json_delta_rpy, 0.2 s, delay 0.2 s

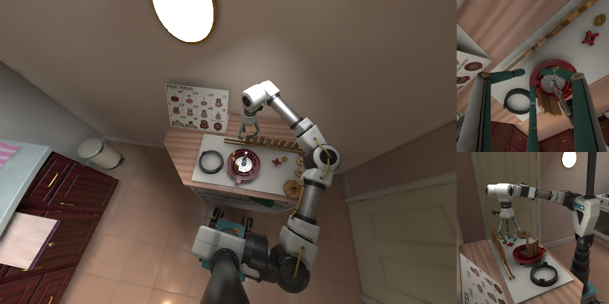R 594 52 194, 0 1 -100, -88 -48 -1, 41, tips 0 -27 199, 23 13 200, -23 13 200. Base. Camera 103 13 948, 43 13 -90, 28 -96 0

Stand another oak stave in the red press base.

{"arm": {"position": {"x": 13.7, "y": -3.5, "z": -9.4}, "rotation": {"roll": -0.2, "pitch": 0.1, "yaw": -7.1}}}
